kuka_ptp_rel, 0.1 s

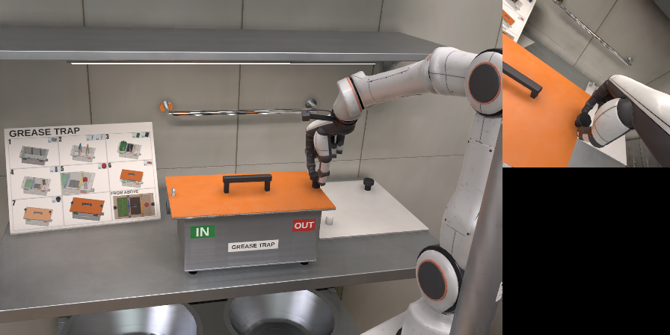R joints 13 -8 120 -20 36 8, 570 -119 225, 1 0 -100, 92 -38 1, 17, tips 16 39 177, 25 91 178, 9 64 99, -14 59 88, -31 57 79. Torso joints 518. Base. Camera -352 786 761, 74 -55 -38, -58 -81 5

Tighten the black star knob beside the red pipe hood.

GRIP(3.5)
SET_thumb({thumb_x -3.2, thumb_y -14.4, thumb_z 2.1})
SET_index({index_x -1.4, index_y 12.7, index_z 3.2})
